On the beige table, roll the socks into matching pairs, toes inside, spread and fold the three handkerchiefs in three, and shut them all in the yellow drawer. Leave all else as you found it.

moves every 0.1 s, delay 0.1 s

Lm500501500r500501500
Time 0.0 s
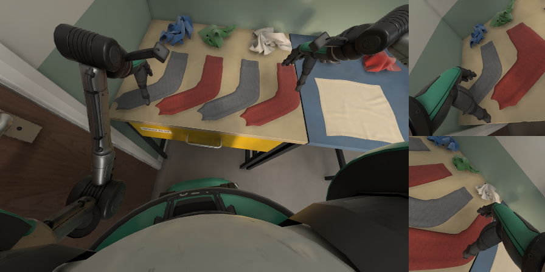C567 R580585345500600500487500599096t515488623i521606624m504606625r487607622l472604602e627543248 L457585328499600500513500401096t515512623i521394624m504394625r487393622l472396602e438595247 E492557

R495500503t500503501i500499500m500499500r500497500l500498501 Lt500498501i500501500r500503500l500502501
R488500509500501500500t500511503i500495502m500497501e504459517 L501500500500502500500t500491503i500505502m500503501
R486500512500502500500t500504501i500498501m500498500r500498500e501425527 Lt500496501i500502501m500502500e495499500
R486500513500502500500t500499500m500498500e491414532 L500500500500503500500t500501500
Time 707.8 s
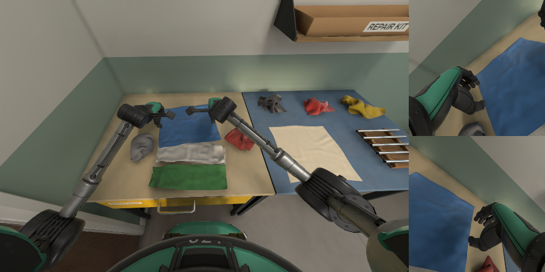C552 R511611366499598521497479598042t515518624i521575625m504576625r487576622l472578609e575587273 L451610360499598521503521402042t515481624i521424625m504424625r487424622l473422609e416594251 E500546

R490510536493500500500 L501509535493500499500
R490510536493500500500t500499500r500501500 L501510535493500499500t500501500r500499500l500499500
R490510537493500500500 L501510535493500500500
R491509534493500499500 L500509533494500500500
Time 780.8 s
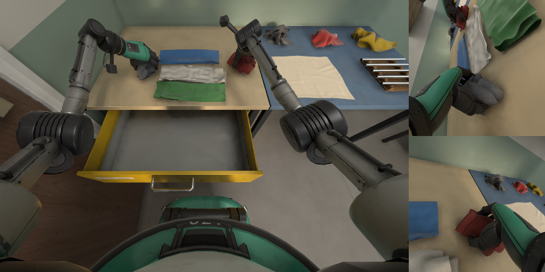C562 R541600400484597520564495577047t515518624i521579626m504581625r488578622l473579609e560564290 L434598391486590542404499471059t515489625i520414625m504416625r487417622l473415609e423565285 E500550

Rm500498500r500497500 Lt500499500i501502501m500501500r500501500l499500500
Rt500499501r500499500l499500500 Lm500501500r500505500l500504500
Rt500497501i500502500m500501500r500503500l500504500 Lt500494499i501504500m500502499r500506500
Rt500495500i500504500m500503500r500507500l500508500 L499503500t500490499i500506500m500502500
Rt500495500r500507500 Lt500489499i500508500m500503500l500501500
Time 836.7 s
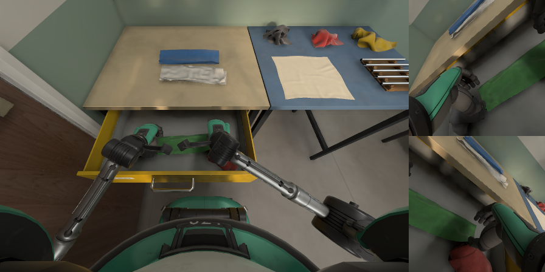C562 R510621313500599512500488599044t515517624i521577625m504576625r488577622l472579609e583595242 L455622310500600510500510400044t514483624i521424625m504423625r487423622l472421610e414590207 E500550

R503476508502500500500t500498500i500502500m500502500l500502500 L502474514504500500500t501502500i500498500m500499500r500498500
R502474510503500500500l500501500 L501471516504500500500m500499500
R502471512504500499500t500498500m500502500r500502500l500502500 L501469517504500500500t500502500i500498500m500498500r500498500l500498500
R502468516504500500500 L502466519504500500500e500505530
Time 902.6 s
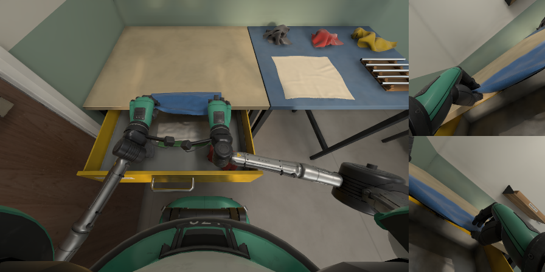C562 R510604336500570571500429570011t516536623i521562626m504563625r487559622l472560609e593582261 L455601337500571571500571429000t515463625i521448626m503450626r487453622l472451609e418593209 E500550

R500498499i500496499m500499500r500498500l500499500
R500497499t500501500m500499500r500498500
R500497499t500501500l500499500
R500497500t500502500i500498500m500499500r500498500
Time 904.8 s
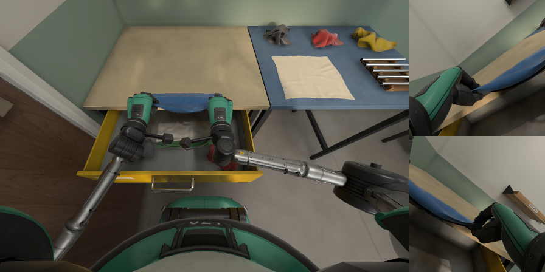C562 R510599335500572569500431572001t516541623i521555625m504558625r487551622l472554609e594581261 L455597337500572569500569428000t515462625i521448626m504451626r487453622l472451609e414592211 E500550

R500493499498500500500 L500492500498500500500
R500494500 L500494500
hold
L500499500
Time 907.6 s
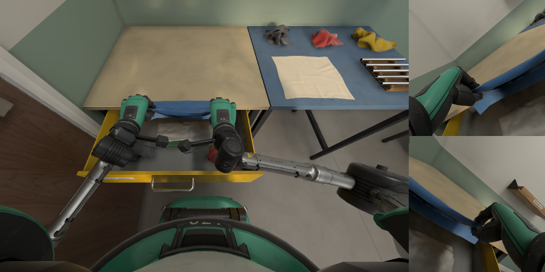C562 R511597325500582558500442582001t516541623i521555625m504558625r487551622l472553609e595581260 L455595327500581558500558419000t515462625i521448626m504451626r487453622l472451609e407588210 E500550

R500504497497500500500 L500504498497500500500
R500507498 L500507498497500500500
R500511498498500500500 L500510498
R500513498497500500500 L500513498498500500500
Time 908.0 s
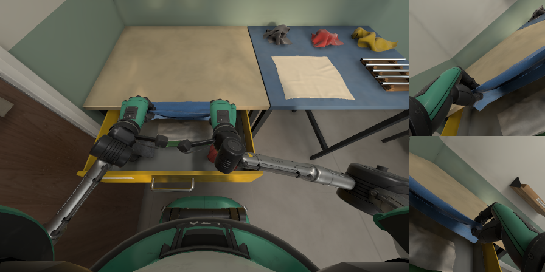C562 R511598324500584554500446584001t516541623i521555625m504558625r487551622l472553609e595581259 L455596326500584554500554416000t515462625i521448626m504451626r487453622l472451609e407587210 E500550

R500514499497500500500 L500515499497500500500
R500514500497500500500 L500514499497500500500e499500500
R500513500 L500513499498500500500e499500500
R500512500e500499500 L500512500e501500498
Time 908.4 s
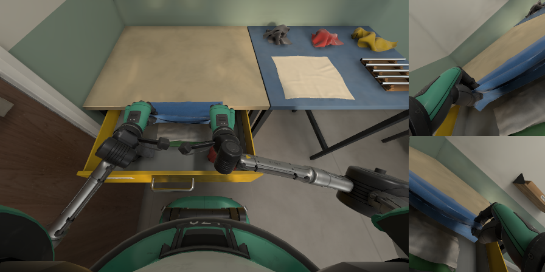C562 R511604324500586551500449586001t516541623i521555625m504558625r487551622l472553609e595582258 L455602326500586551500551414000t515462625i521448626m504451626r487453622l472451609e407587210 E500550

R500510500501500500500 L500511500500500500500e504501497
R500509501 L501509501502500500500e505501496
R500510502501500500500 L500510502
R500509504502500500500 L500508504502500500500
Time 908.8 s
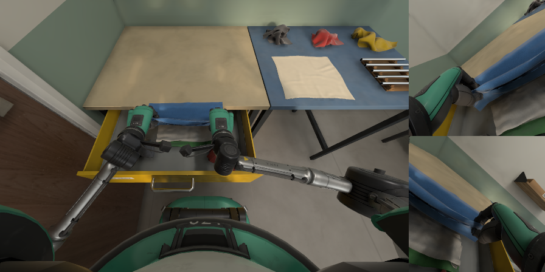C562 R511608324500586551500449586001t516541623i521555625m504558625r487551622l472553609e595582258 L455607326500586551500551414000t515462625i521448626m504451626r487453622l472451609e408588208 E500550

R500509505 L500509505
R500509506502500500500 L501508506502500500500
R500508507 L500508507502500500500
R500508508502500500500 L500508507502500500500
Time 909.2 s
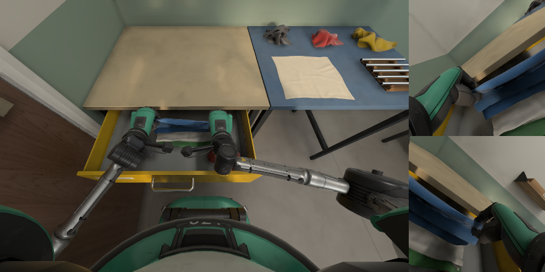C562 R511612326500585553500447585001t516541623i521555625m504558625r487551622l472553609e595583257 L455610328500585553500553415000t515462625i521448626m504451626r487453622l472451609e410589208 E500550

R500507508 L500508508502500500500
R500507508502500500500 L501507509
R500506509 L500507509501500500500
R500504506 L500504506501500500500
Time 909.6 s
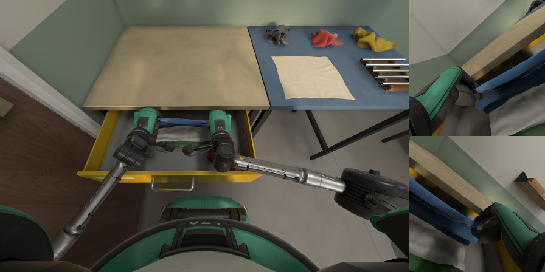C562 R511615329500583555500445583001t516541623i521555625m504558625r487551622l472553609e594583258 L455614331500583555500555417000t515462625i521448626m504451626r487453622l472451609e413591210 E500550

hold
hold
hold
hold
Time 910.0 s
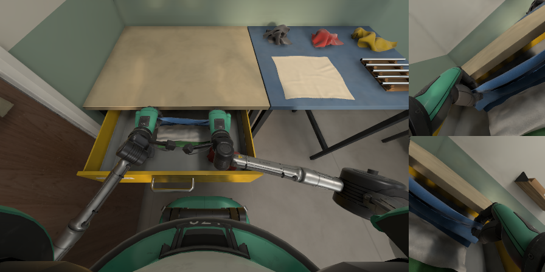C562 R511617331500583556500444583001t516541623i521555625m504558625r487551622l472553609e593583258 L455615333500583556500556417000t515462625i521448626m504451626r487453622l472451609e414591210 E500550

hold
hold
hold
hold
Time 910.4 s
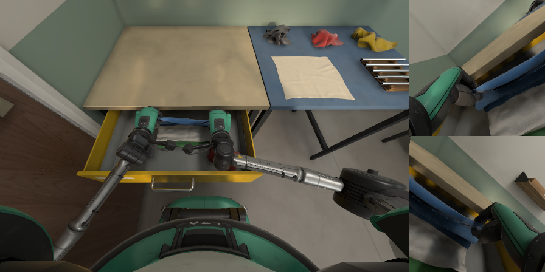C562 R511617331500583556500444583001t516541623i521555625m504558625r487551622l472553609e593583258 L455615333500583556500556417000t515462625i521448626m504451626r487453622l472451609e414591210 E500550

hold
hold
hold
hold
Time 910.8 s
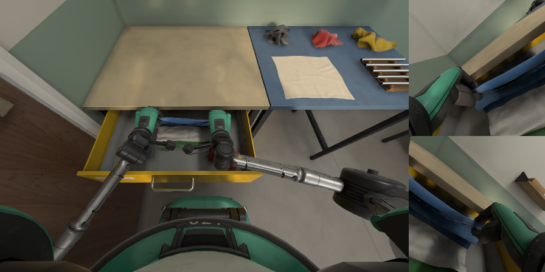C562 R511617331500583556500444583001t516541623i521555625m504558625r487551622l472553609e593583258 L455615333500583556500556417000t515462625i521448626m504451626r487453622l472451609e414591210 E500550

hold
hold
hold
hold
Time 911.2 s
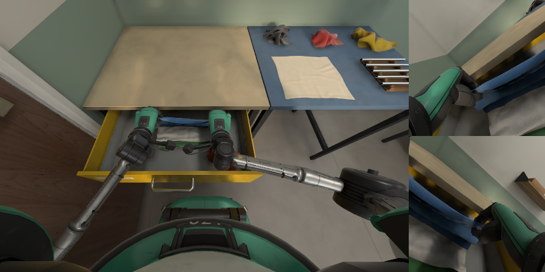C562 R511617331500583556500444583001t516541623i521555625m504558625r487551622l472553609e593583258 L455615333500583556500556417000t515462625i521448626m504451626r487453622l472451609e414591210 E500550

hold
hold
hold
hold
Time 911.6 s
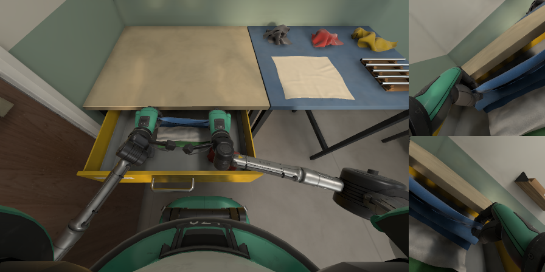C562 R511617331500583556500444583001t516541623i521555625m504558625r487551622l472553609e593583258 L455615333500583556500556417000t515462625i521448626m504451626r487453622l472451609e414591210 E500550

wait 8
R500504500499500500500 L500504500499500500500
R500508500498500500500 L500508500498500500500
R500510499497500500500 L500510499497500500500
R500509498497500500500 L500508497497500500500
R500508495497500500500 L500508495497500500500
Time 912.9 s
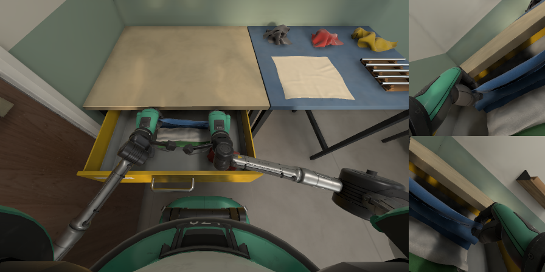C562 R511619331500584554500446584001t516541623i521555625m504558625r487551622l472553609e593584257 L455617333500584554500554416000t515462625i521448626m504451626r487453622l472451609e414591211 E500550

R500507494496500500500e501499501 L500508494496500500500
R500507494495500500500 L500507493495500500500
R500507495495500500500 L500507494494500500500
R500507494494500500500 L500507494494500500500
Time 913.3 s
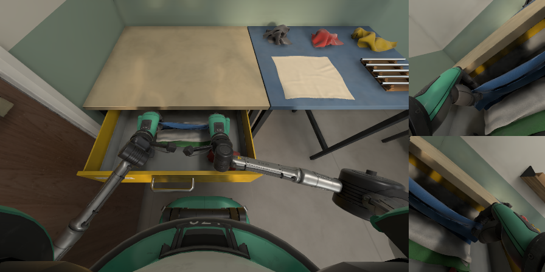C562 R511623329500587549500451587001t516541623i521555625m504558625r487551622l472553609e593584257 L454621330500587549500549413000t515462625i521448626m504451626r487453622l472451609e413591211 E500550

R500506494494500500500 L500506494494500500500
R500506494494500500500 L500506494494500500500
R500506494495500500500 L500505495495500500500
R500503496497500500500 L500503497497500500500
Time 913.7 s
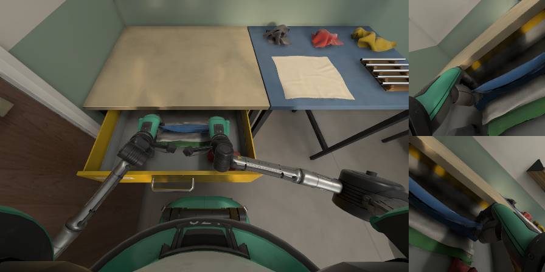C562 R511626326500591542500458591001t516541623i521555625m504558625r487551622l472553609e593584257 L455624328500591542500542409000t515462625i521448626m504451626r487453622l472451609e411590212 E500550

hold
hold
R500500500
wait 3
R500502498497500500500 L500503498498500500500
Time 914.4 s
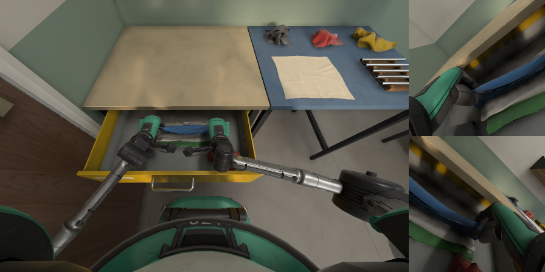C562 R511627325500592539500461592001t516541623i521555625m504558625r487551622l472553609e593584257 L455625327500592539500539408000t515462625i521448626m504451626r487453622l472451609e410590212 E500550

R500505496495500500500 L500505496495500500500
R500506496494500500500 L500506495494500500500
R500506496495500500500 L500506495494500500500
R500506496495500500500 L500507495494500500500
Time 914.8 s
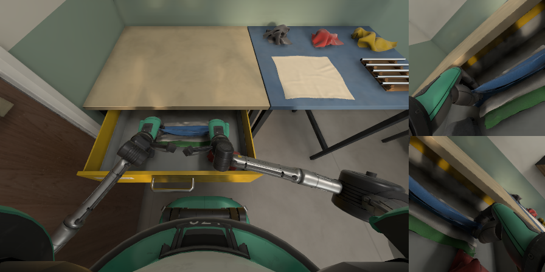C562 R511629323500594533500467594001t516541623i521555625m504558625r487551622l472553609e593584257 L455627325500594534500534406000t515462625i521448626m504451626r487453622l472451609e409589213 E500550

R500507495494500500500 L500506496494500500500
R500507495495500500500 L500506496495500500500
R500507495496500500500 L500507495496500500500e496498503
R500507495496500500500 L500507494496500500500
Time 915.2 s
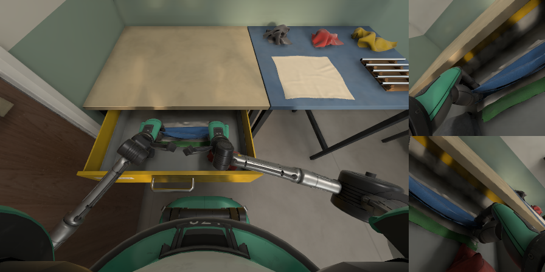C562 R511632321500596527500473596001t516541623i521555625m504558625r487551622l472553609e592585256 L455630323500596526500526404000t515462625i521448626m504451626r487453622l472451609e408589214 E500550

R500506495496500500500 L500506495497500500500
L500504497498500500500
hold
R500500500
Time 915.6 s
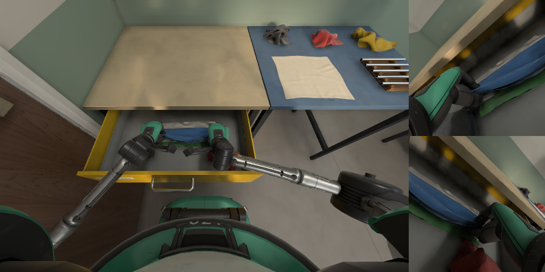C562 R511634319500597523500477597001t516541623i521555625m504558625r487551622l472553609e592585256 L455632321500597523500523403000t515462625i521448626m504451626r487453622l472451609e407589215 E500550

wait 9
Li500506498
Rt500502500m500499500r500501500l500501500 Lt500491498i500505499m500501499r500499500l500499500
Rt499499500i500499500r500503500l500503500 Lt500495498i500500499m500497499r500495500l500495500
Rt499497501i500501500r500505500l500505500 Lt500500499i500494501m500493500r500493500l500493500
Ri500502500r500505500l500505500 Lt500502499i500496499r500493500l501494500
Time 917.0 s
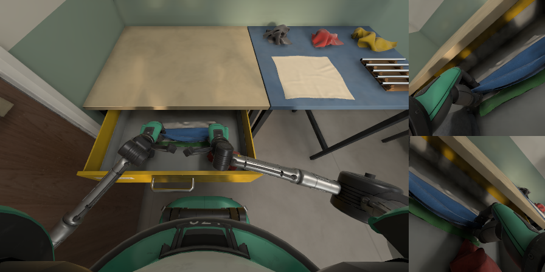C562 R511634319500597523500477597001t515540624i521555625m504557625r487553622l472555609e592585256 L454632321500597523500523403000t515461625i521447626m504449625r487450621l472448609e407589215 E500550

Rt500497500 Li500497499m500495500r500494500l500494500
Rt500499500 Lm500498500
hold
Rt500498500i500502500m500502500r500502500l500502500 Lt500501500i500499500m500499500r500498500l500498500
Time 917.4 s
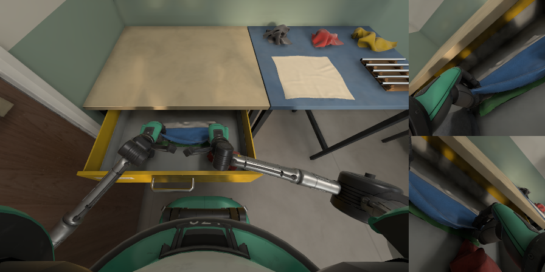C562 R511634319500597523500477597005t515537624i521557625m504557625r487557622l472559609e592585256 L454632321500597523500523403005t515463624i521443625m504443626r487443621l472441609e407589215 E500550

Rt500497500l500503500 Lt500502500i500498500m500498500r500497500l500498500
Rm500502500r500502500 Ll500498500
R500499499
Rt500498500i500502500m500502500r500502500l500501500 Lt500501500i500499500m500499500l500499500
Rt500498500i500503500m500503500r500503500l500502500 Lt500503500i500497500m500497500r500498500l500497500
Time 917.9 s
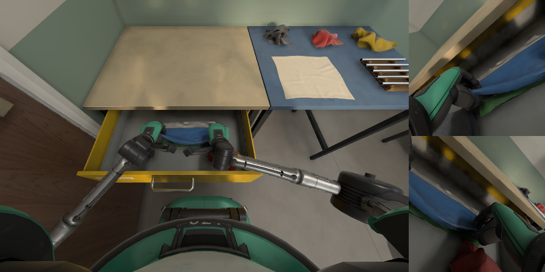C562 R511634319500597523500477597009t515534624i521559625m504559625r487559622l472562609e592585256 L454632321500597523500523403009t515465624i521441625m504441626r487440621l473439609e407589215 E500550

hold
Lr500498500
Rt500498500i500502500m500502500r500502500l500502500
Rt500497500i500502500m500502500r500502500l500503500 L500499499t500503500i500498500m500497500r500497500l500498500
Rm500502500
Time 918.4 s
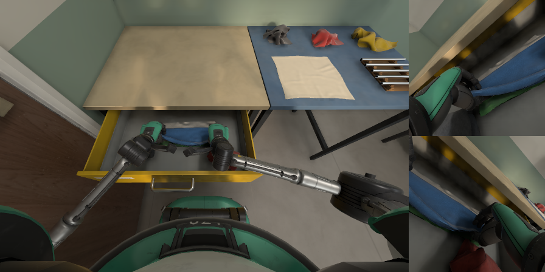C562 R511634319500597523500477597015t515532624i521562625m504562625r487563622l472564609e592585256 L454632321500597523500523403015t515468624i521438625m504438626r487438621l473436609e407589215 E500550

Lt500502500m500498500l500498500
R500500499t500498500i500502500m500502500r500502500l500501500 Li500499500
Rt500498500i500503500m500503500r500503500l500502500 Lt500502500i500497500m500498500r500497500l500497500
R500499499 L500500499
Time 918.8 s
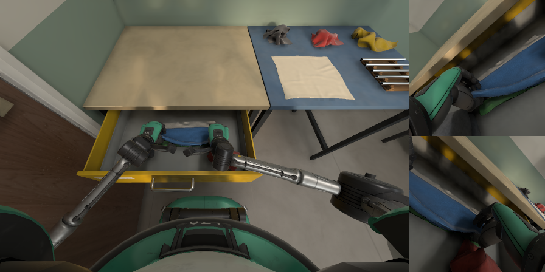C562 R511634319500597523500477597020t515529624i521564625m504564625r487565622l472567609e592585256 L454632321500597523500523403019t515470624i521436625m504436626r487435621l473433609e407589214 E500550

Lr500498500
Rt501498500i500501500m500501500r500501500l500502500
R500500499t501497500i500503500m500502500r500502500l500503500 L500499500t500503500i500497500m500497500r500498500l500497500
L500499499
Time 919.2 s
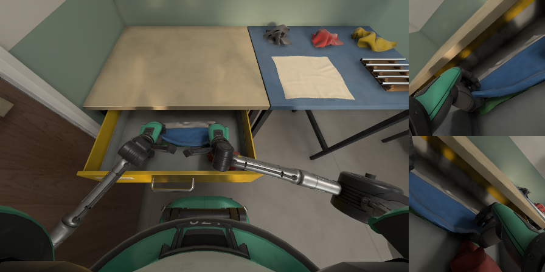C562 R511634319500597523500477597025t515527624i521567625m504567625r487567622l472569609e592585256 L454632321500597523500523403024t515472624i521434625m504434626r487433622l473431609e407589214 E500550

Ll500498500
Rt500498500i500501500m500502500r500502500l500502500
R501499499i500501500 L500499499t500502500i500499500m500499500r500498500l500499500
R501498498m500502500 L500498498r500499500
R500497497t500498500i500502500m500502500r500502500l501502500 L500497497t501503500i500498500m500498500r500497500l500498500
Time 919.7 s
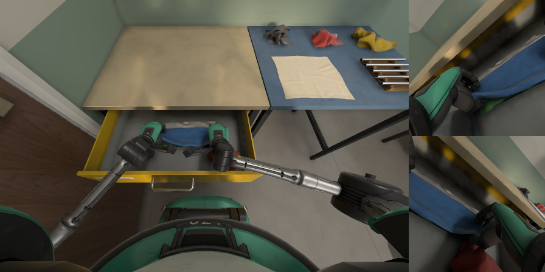C562 R511634319500597523500477597030t515524624i521570625m504570625r487570622l472572609e593585256 L455632320500597523500523403029t514475624i521431625m504431626r487431622l473428609e407588214 E500550

R500496496e501498503 L500496497t501501500i500499500r500499500l500499500
R500495495t500497500i500502500m500502500r500503500l500502500 L500495496t500503500i500497500m500497500r500497500l500497500
R500494495 L500495495t500501500i500499500m500499500r500499500l500499500
R500494494t500497500i500503500m500502500r500502500l500502500 L500494494t500503500i500497500m500497500r500497500l500497500
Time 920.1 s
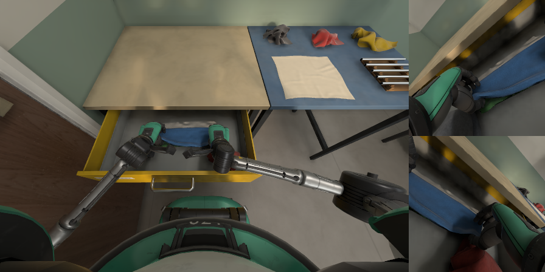C562 R511632317500597523500477597034t515522624i521571625m504572625r487572622l473574609e593584256 L455630319500597523500523403034t515478624i521429625m504429626r487428622l473426609e407588213 E500550

R500494494i500502500m500502500 L500494494
R500495496 L500495495
hold
hold
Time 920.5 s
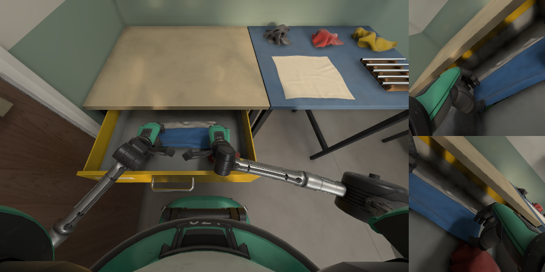C562 R511630315500597523500477597039t515520624i521574625m504574625r487574622l473576609e594584255 L455628317500597523500523403039t515480624i522426625m504426626r487425622l473424609e406587211 E500550

hold
hold
R500498500 L500498500
R499493500e496501488 L500493501e506497496
R500486501e492499477 L500486501e512493493
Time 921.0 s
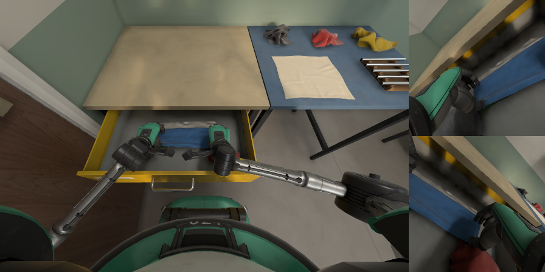C562 R511629315500597523500477597040t515519624i521574625m504574625r487574622l473576609e594584255 L455628317500597523500523403039t515480624i522426625m504426626r487425622l473424609e406587211 E500550

R500478500501500500500e490493471 L500478500501500500500e515486491
R500473499e489488473 L500473499e514483491
R500470500e488486475 L500470500e513482493
R500475500e490484479 L500475500e511482494
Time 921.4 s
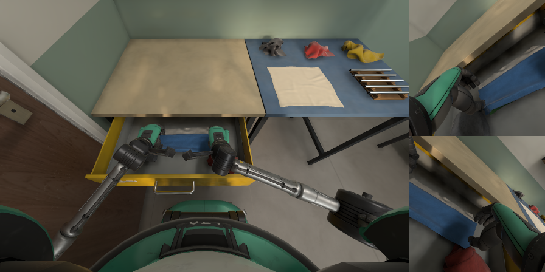C559 R511629319500597523500477597040t515519624i521574625m504574625r487574622l473576609e590592250 L455627321500597524500524403039t515480624i522426625m504426626r487425622l473424609e411592213 E500550

R500477500e491483482 L500477500e509481495
R500478500e491482484 L500478500e508481496
R500478500e491482485 L500478500e508481496
R500480500e491482486 L500480499e508481496
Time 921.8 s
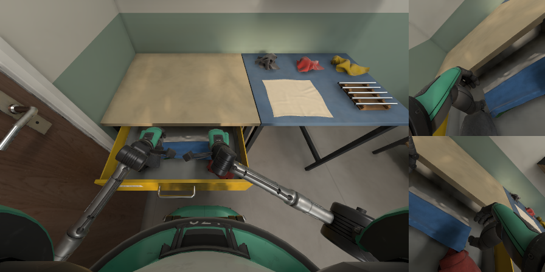C557 R511631324500597523500477597040t515519624i521574625m504574625r487574622l473576609e586596247 L454629326500597523500523403039t515480624i522426625m504426626r487425622l473424609e415595215 E500550

R500480500e491482485 L500480499e508481496
R500479500e489483484 L500480500e508481496
R500479499e488484483 L500479500e509481497
R500481500e486484482 L500482499e510481496
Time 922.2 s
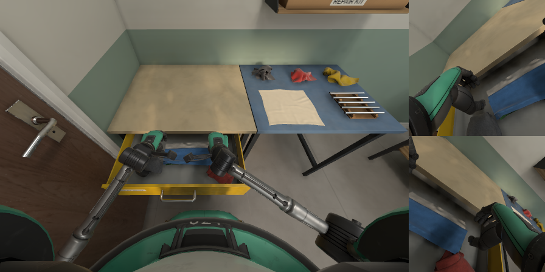C555 R511632328500597523500477597040t515519624i521574625m504574625r487574622l473576609e583599244 L455630329500597523500523403039t515480624i522426625m504426626r487425622l473424609e418598217 E500550

R500487500e485484481 L500487499499500500500e511482495
R500494500e485492482 Le510490496
Re490499488
hold
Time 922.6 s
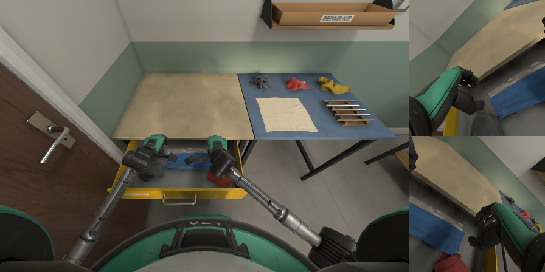C553 R511636330500597523500477597040t515519624i521574625m504574625r487574622l473576609e577601240 L454634332500597523500523403039t515480624i522426625m504426626r487425622l473424609e422599218 E500550

hold
hold
hold
B493500500
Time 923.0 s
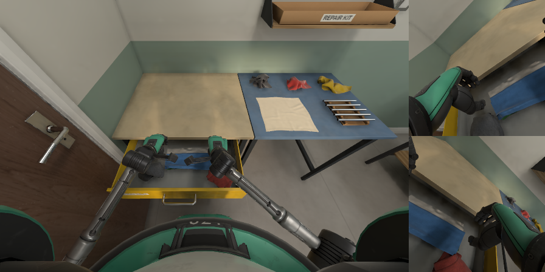C553 R511636330500597523500477597040t515519624i521574625m504574625r487574622l473576609e576601238 L454634332500597522500522403039t515480624i522426625m504426626r487425622l473424609e422599218 E500550

B480500500
B463500501
B451500501
R500496494 B445500501
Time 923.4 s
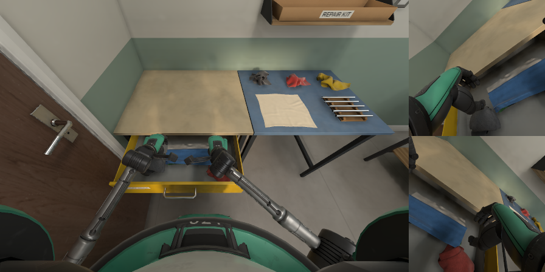C554 R511636329500598522500478598040t515519624i521574625m504574625r487574622l473576609e576601239 L454634331500598522500522402039t515480624i522426625m504426626r487425622l473424609e422599219 E500550

B446500500
B453500500
B467500500
B484500501
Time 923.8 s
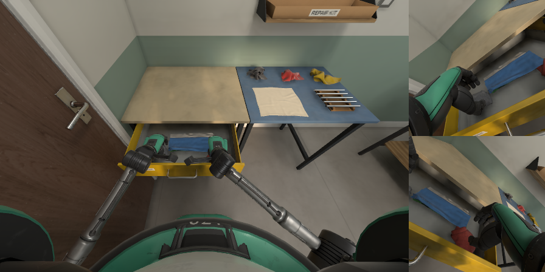C553 R511636330500597523500477597040t515519624i521574625m504574625r487574622l473576609e576601241 L454633332500597523500523403039t515480624i522426625m504426626r487425622l473424609e422599221 E500550

hold
hold
hold
hold
